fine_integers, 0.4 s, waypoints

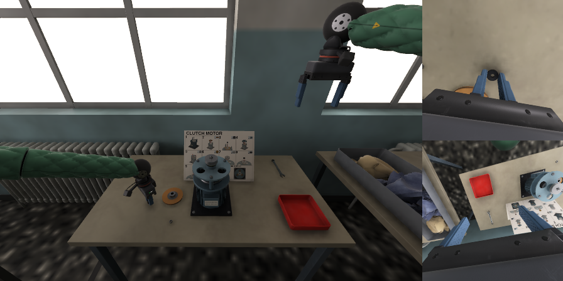R 663 -344 541, 0 0 -100, 0 100 0, 110. L 693 313 26, 0 0 -100, 71 70 0, 25. Base. Head 0 30. Camera 153 0 699, 86 0 -51, 0 -100 0
66297,-34402,54119,-2,-31394,3,11000,69314,31259,2552,-12149,-28947,0,2479,0,0,0,7,5253

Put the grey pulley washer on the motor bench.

66325,-34466,54111,-2,-31405,5,11000,69309,31149,1228,-12147,-28976,7,27,15,50,-2,-16,5262
